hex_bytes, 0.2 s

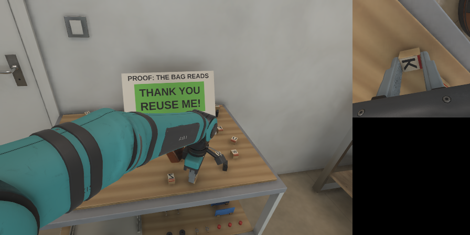R 92 590 506, 0 100 0, -38 0 -92, 29. Camera 631, 3 56 83, 100 -5 0

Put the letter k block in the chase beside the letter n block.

7088006817F67FE89BD19
